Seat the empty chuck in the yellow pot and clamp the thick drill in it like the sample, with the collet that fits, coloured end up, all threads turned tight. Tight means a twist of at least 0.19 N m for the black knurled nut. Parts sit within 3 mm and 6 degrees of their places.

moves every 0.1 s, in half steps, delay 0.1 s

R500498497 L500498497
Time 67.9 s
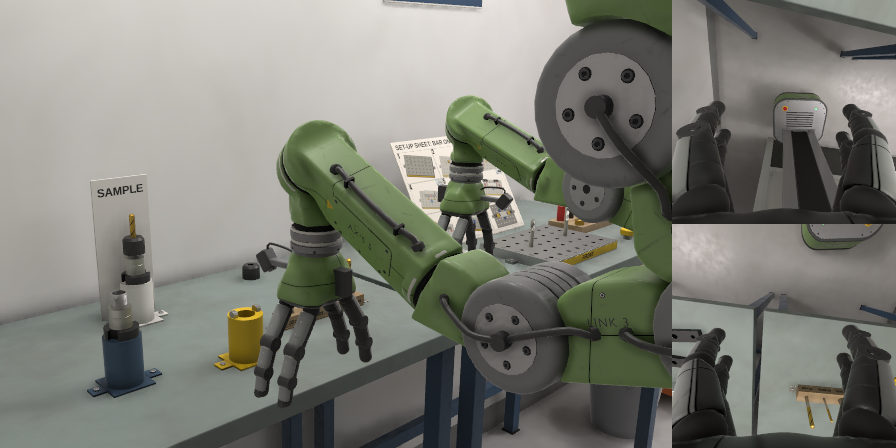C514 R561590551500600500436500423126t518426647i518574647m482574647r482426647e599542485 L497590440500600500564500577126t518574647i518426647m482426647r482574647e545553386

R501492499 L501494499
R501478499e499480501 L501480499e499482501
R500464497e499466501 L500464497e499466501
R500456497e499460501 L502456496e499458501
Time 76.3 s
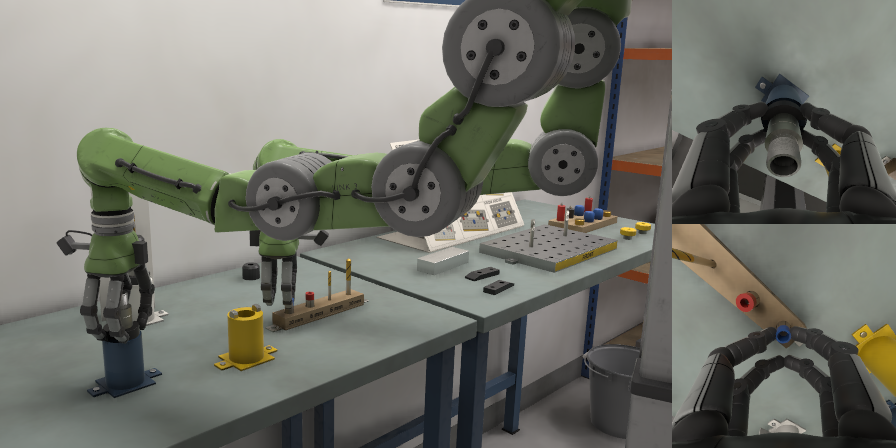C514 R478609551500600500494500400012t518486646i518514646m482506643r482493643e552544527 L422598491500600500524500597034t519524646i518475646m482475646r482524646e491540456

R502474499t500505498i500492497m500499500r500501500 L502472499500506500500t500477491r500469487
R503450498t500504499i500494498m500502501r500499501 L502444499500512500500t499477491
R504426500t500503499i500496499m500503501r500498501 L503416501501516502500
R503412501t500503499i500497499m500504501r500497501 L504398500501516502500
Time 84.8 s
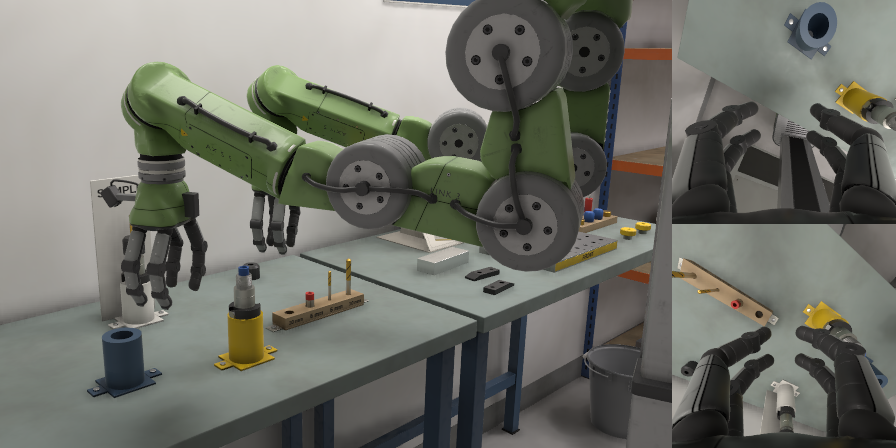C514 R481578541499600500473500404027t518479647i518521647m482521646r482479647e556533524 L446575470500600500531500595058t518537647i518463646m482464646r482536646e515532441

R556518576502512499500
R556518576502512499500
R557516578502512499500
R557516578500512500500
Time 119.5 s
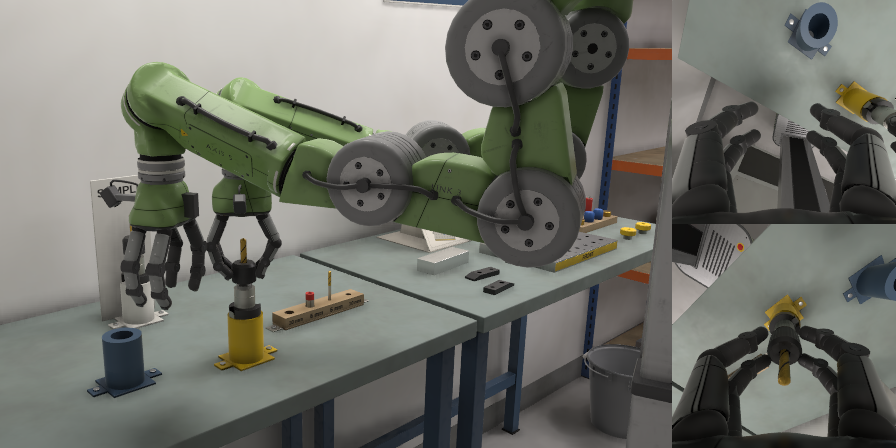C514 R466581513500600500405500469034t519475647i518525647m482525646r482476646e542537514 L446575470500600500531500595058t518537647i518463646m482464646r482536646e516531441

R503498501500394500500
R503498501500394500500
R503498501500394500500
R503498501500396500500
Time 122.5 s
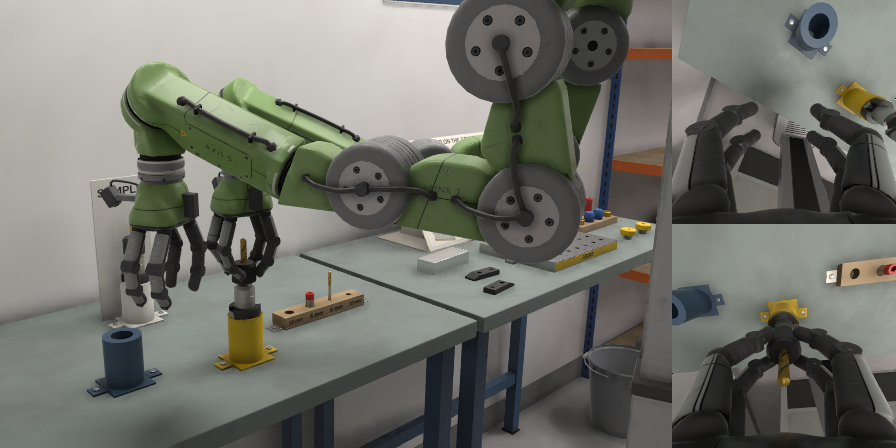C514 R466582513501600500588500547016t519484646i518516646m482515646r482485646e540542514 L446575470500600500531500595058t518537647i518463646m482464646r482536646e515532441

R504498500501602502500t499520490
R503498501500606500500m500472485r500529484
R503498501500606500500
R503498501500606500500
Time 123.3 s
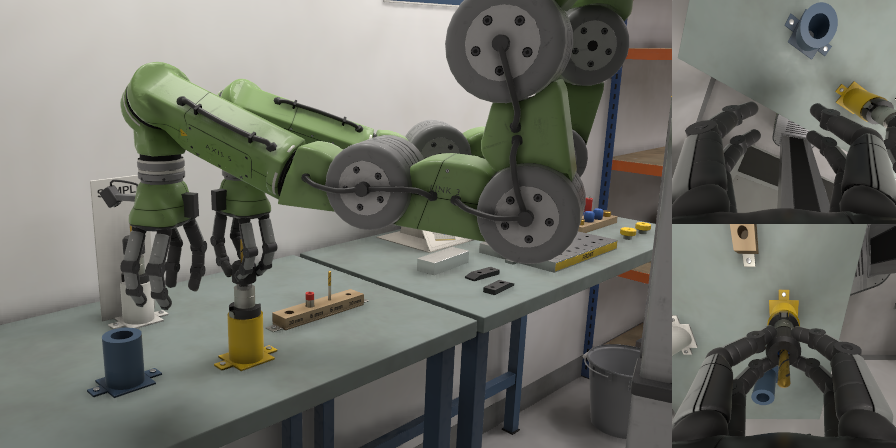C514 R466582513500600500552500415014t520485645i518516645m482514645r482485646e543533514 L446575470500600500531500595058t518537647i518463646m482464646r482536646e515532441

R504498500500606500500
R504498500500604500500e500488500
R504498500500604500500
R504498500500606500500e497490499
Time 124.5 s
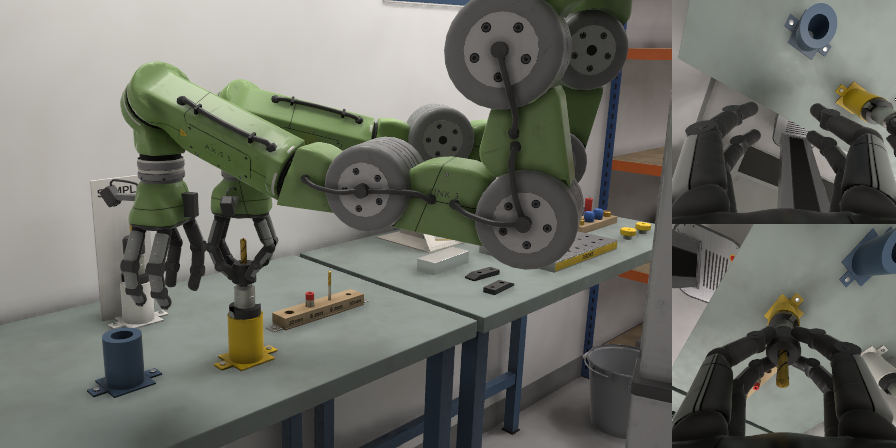C514 R466582514500600500405500531014t520485645i518516645m482514645r482485646e543529514 L446575470500600500531500595058t518537647i518463646m482464646r482536646e515533441

R503498498500606500500e496500500
R503498498500606500500e496500500
R503498498500606500500e497500502
R503498498498606501500e498498501
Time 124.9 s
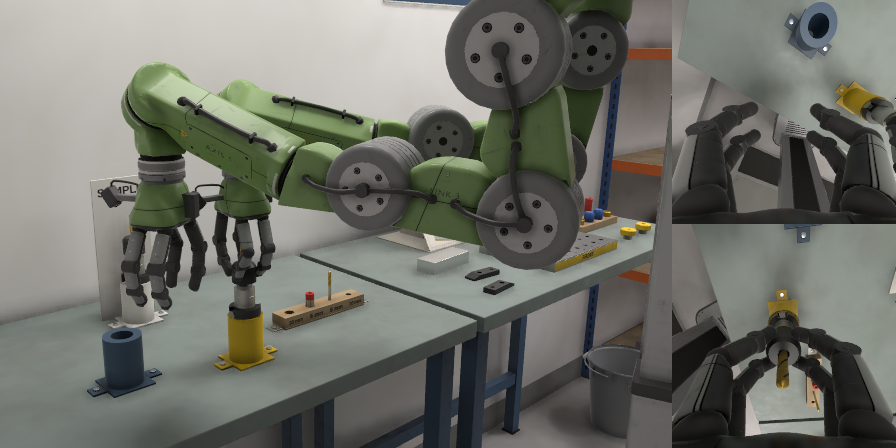C514 R466582514500600500456500590014t520485645i518516645m482514645r482485646e543529514 L446575470500600500531500595058t518537647i518463646m482464646r482536646e515532441

R503498498498604501500e498500501
R503498498500598500500
R503498498500562500500
hold
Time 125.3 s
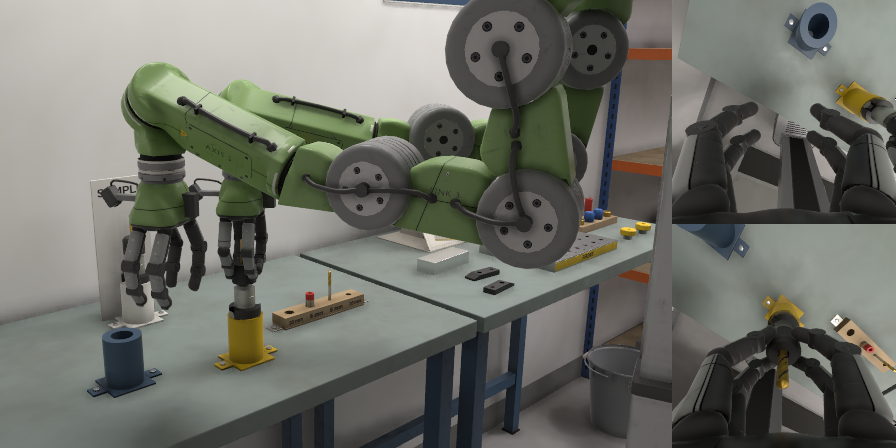C514 R466582514500600500529500596014t520485645i518516645m482514645r482485646e543527514 L446575470500600500531500595058t518537647i518463646m482464646r482536646e515532441

hold
hold
Rt499516492i500473487m500476487r500526486
R502498499500496500500t499506497i500487495m500489495r500512494
R502496499500494500500t499494501i500503500m500505500r500496500
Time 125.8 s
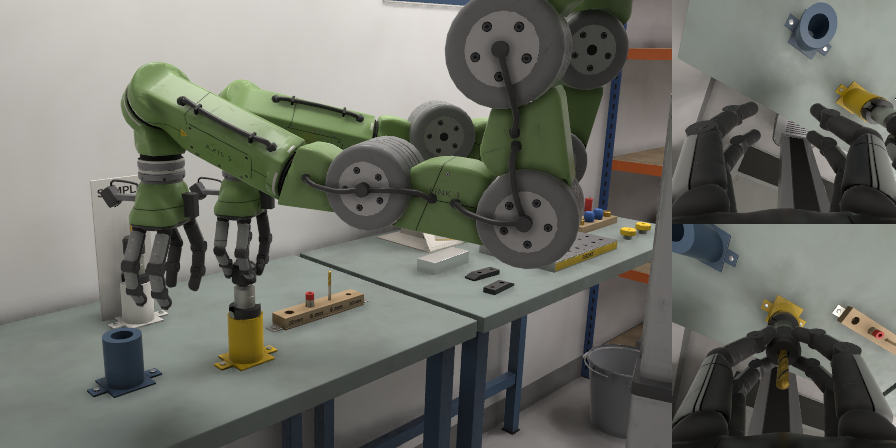C514 R466582514500600500532500595015t520485645i518516645m482514645r482485646e543527514 L446575470500600500531500595058t518537647i518463646m482464646r482536646e515532441

Rt499490501i500509501m500510501r500490501
R503496501498496501500t499490501i500510501m500511501r500489501
R503496501500488500500t499492501i500509501m500510501r500490501
R504498500500452500500t499498501i500504501m500504501r500496501
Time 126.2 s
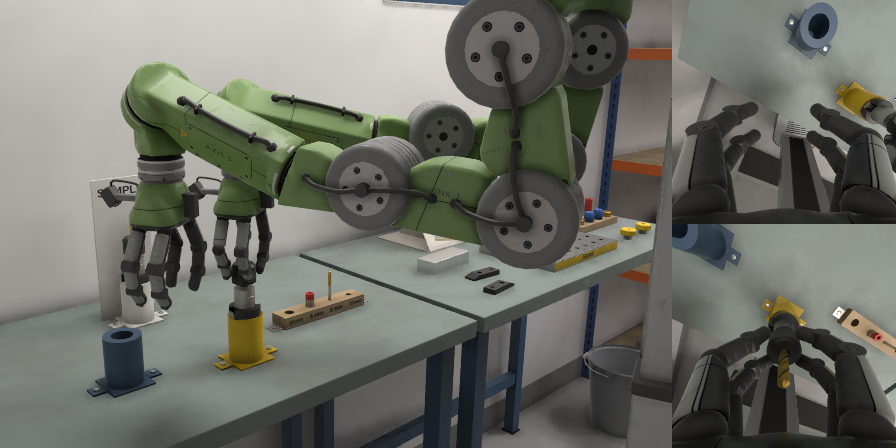C514 R466582513500600499528500596033t519475646i518524646m482524646r482476646e543527514 L446575470500600500531500595058t518537647i518463646m482464646r482536646e515532441

R504498500500414500500i500501500
R503498501500396500500i500499500m500498500r500502500
R503498501500394500500
R503498501498394501500m500499500
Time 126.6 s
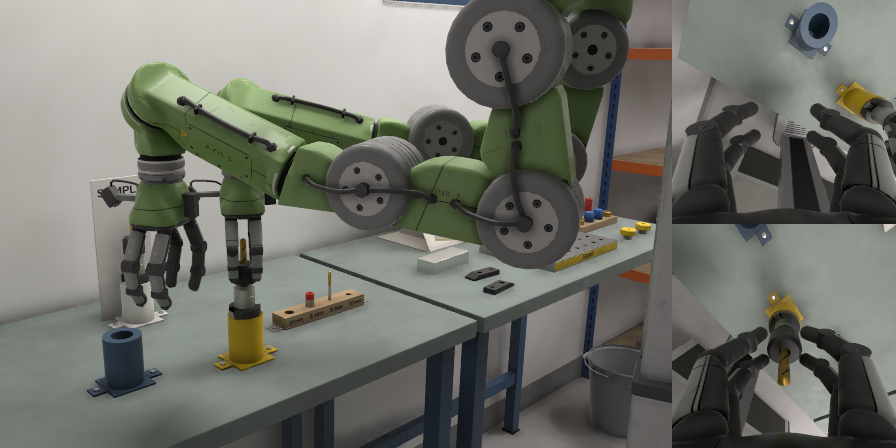C514 R466582513501600500464500593036t518475647i518526647m482526647r482474647e543530514 L446575470500600500531500595058t518537647i518463646m482464646r482536646e515532441

R503500501500396500500
R503500501500396500500
R503498501500394500500
R503498501500394500500
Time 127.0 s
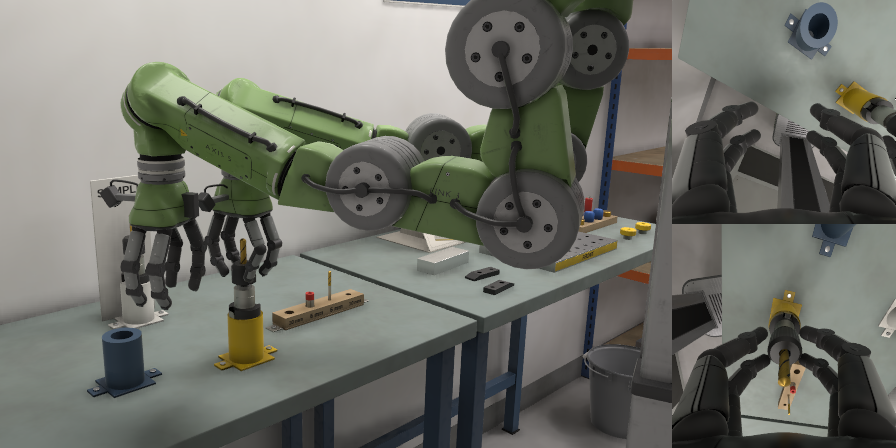C514 R466582513500600500404500529035t518475647i518526647m482525647r482475647e542534514 L446575470500600500531500595058t518537647i518463646m482464646r482536646e515532441

R503498501500394500500
R503498501500394500500
R503498501500396500500
R503498501500396500500
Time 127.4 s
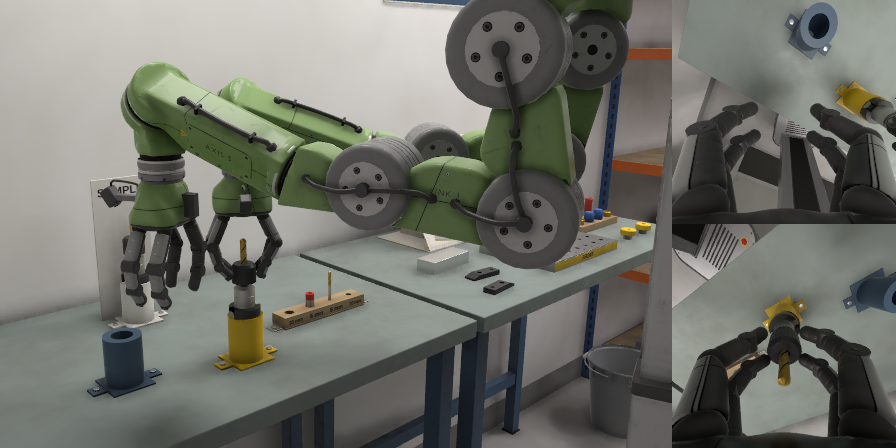C514 R466582513500600500409500459035t518475647i518526647m482525647r482475647e541537514 L446575470500600500531500595058t518537647i518463646m482464646r482536646e515532441

R503498501500394500500
R503500501500394500500
R503500501500394500500
R503498501500396500500e497504499
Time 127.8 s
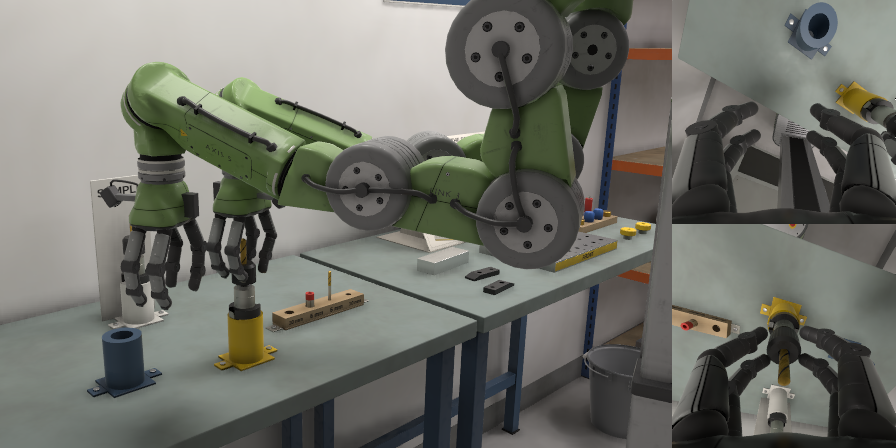C514 R466582513500600500476500403035t518475647i518526647m482525647r482475647e541541514 L446575470500600500531500595058t518537647i518463646m482464646r482536646e515532441

R503498501500396500500
R504498500500394500500e497502502
R503498501500394500500e497500502
R503498501500394500500e497500502
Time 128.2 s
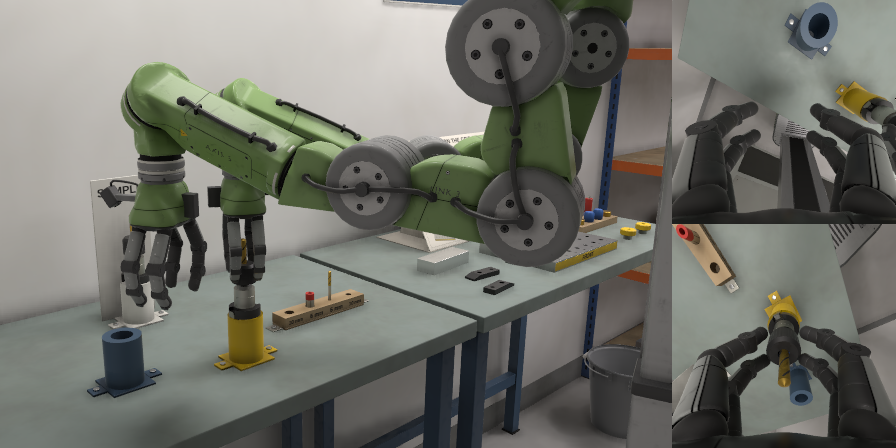C514 R466582513500600500545500411035t518475647i518526647m482525647r482475647e541541514 L446575470500600500531500595058t518537647i518463646m482464646r482536646e515532441

R503500501500394500500e498502501
R503498501501394502500e498500501
R504498500500394500500e498498501
R504498500500394500500e498498501
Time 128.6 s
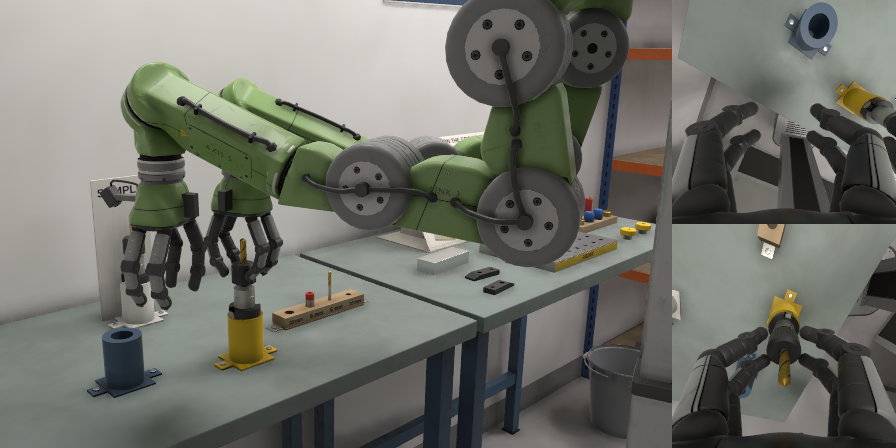C514 R466582513500600500596500471035t518475647i518526647m482525647r482475647e541541514 L446575470500600500531500595058t518537647i518463646m482464646r482536646e515532441

R503498501500394500500
R503498501500394500500
R503498501498402501500
R503500501500440500500
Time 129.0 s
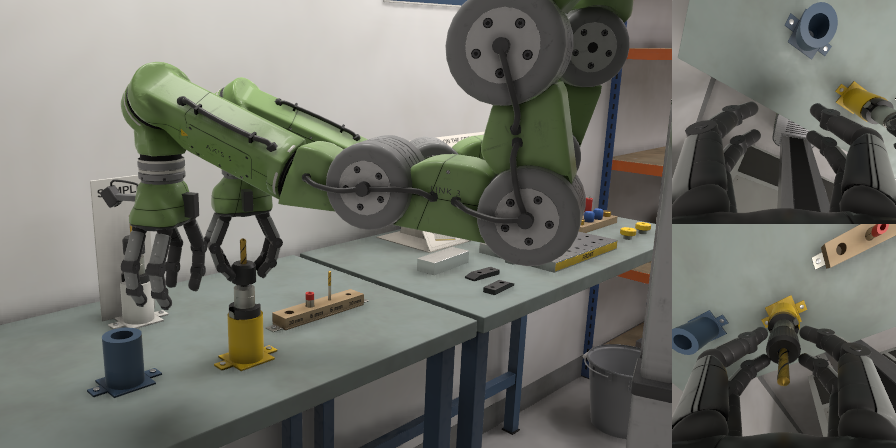C514 R466582513500600499583500556035t518475647i518526647m482525647r482475647e540543514 L446575470500600500531500595058t518537647i518463646m482464646r482536646e515532441

R503498501501480502500
hold
hold
R503498501500502500500t500504500i500497500m500497500r500503500
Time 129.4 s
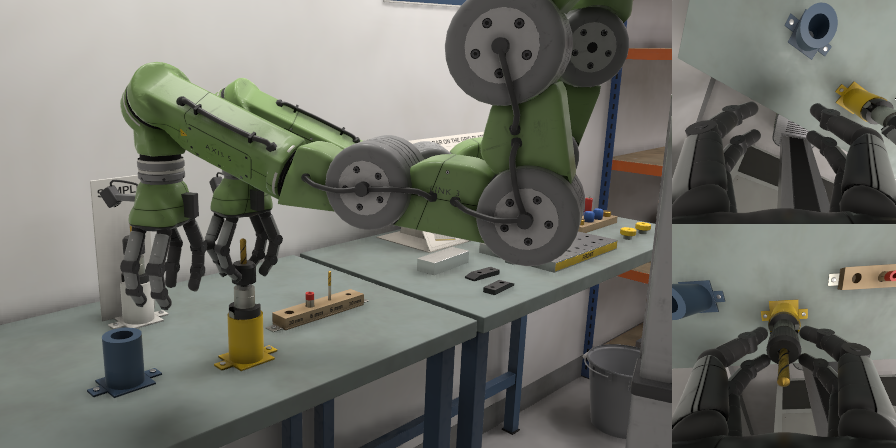C514 R466582513500600500577500564035t518475647i518526647m482525647r482475647e540543514 L446575470500600500531500595058t518537647i518463646m482464646r482536646e515532441

R503500501500504500500t500506500i500492500m500491500r500509500
R503500501500506500500t500506500i500489500m500489500r500510500
Rt500506500i500495500m500494500r500505500
R504500502500504500500t500506500m500495500
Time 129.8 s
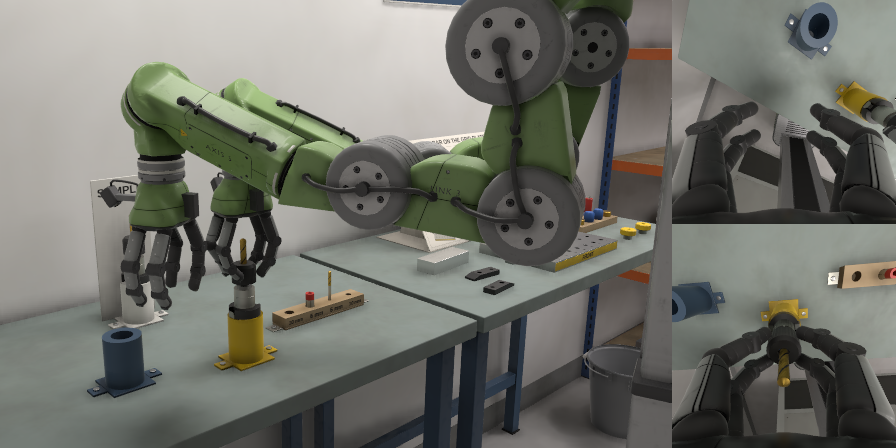C514 R466582513500600500579500561023t518480647i518519647m482518647r482482647e540543514 L446575470500600500531500595058t518537647i518463646m482464646r482536646e515532441

R503500501500512500500t500509496i500488495m500488495r500513495
R503500501500548500500t500516492i500476489m500477489r500524489
R504500502500586500500t500517492i500475489m500476488r500525489
R504498502500604500500i500477490r500522490
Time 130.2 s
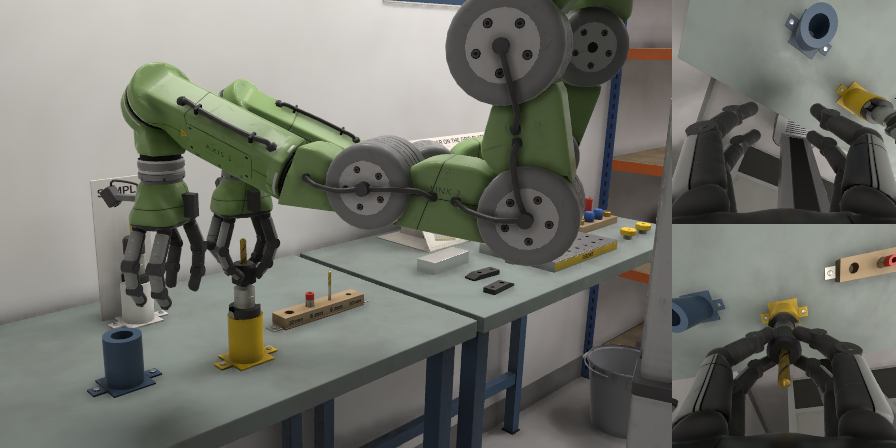C514 R466582513500600500596500529017t519484646i518517646m482515646r482485646e540542514 L446575470500600500531500595058t518537647i518463646m482464646r482536646e515532441

R506498501500606500500t499517493i500474488m500476488r500525488
R503498501501604502500t499519491i500471485m500473486r500528485
R503498501501604502500t499520490i500470484m500473485r500530484
R504498502500606500500
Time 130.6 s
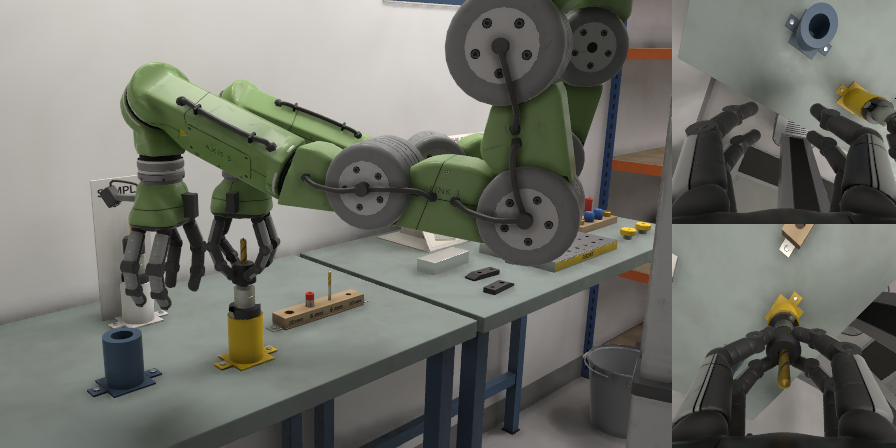C514 R466582513500600500592500461016t519484646i518516646m482514645r482485646e542538514 L446575470500600500531500595058t518537647i518463646m482464646r482536646e515532441

R504498502498606501500i500470485
R506498501500606500500
R504498500500606500500
R504498500500606500500
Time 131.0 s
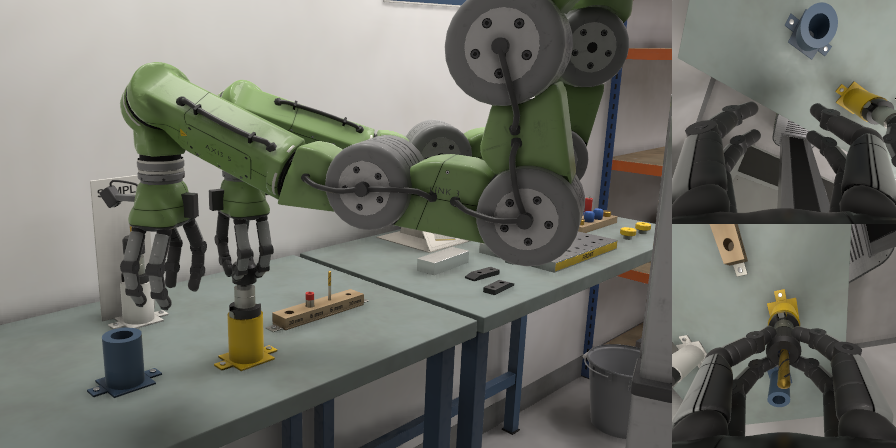C514 R466582513500600501534501406016t519485645i518516645m482513645r482485646e543533514 L446575470500600500531500595058t518537647i518463646m482464646r482536646e515532441

R504498500500606500500
R504498500500606500500
R504498500498606501500e498488501
R504500500498604501500e498500501
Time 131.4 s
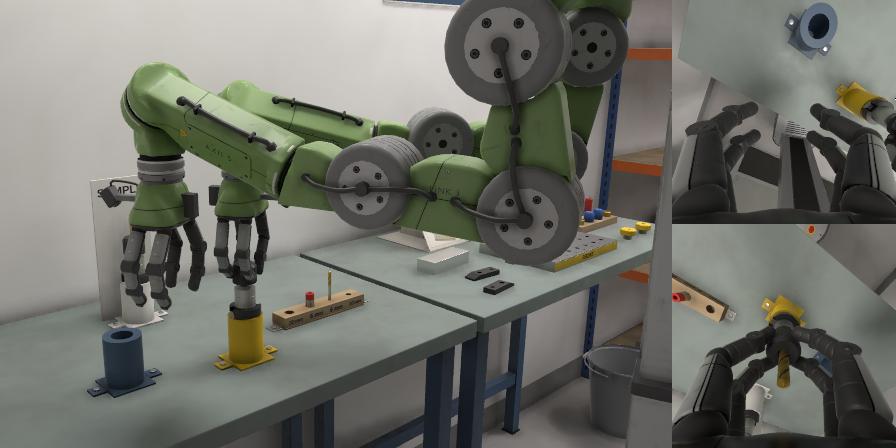C514 R466582514500600501455501411016t519485645i518516645m482513645r482485646e543529514 L446575470500600500531500595058t518537647i518463646m482464646r482536646e515532441

R504500500500604500500e496502500
R503500498500606500500e496500500
R503500498500606500500e496502500
R503500498498606501500
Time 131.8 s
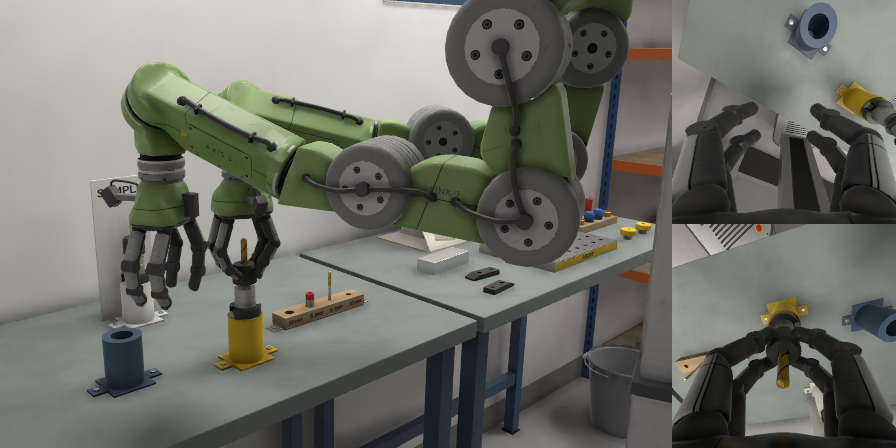C514 R466583514500600501404501471016t519485645i518516645m482513645r482485645e543529514 L446575470500600500531500595058t518537647i518463646m482464646r482536646e515532441

R503500498498606501500e498498501
R503500498500606500500e497502502
R503500498500606500500e496502500
R502500496500604500500e498504501 Le497498502
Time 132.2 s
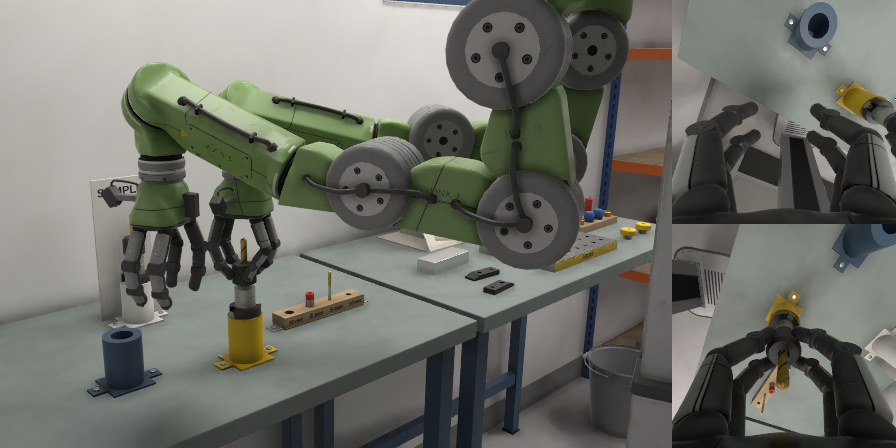C514 R466583514501600500413500549016t519485645i518516645m482513645r482485645e543529514 L446575470500600500531500595058t518537647i518463646m482464646r482536646e515532441

R502500496498606501500e498502501
R503500498498606501500i501471485m501473486r501529484e500502500
R503500498500606500500e498498501
R502500499500606500500e497500499
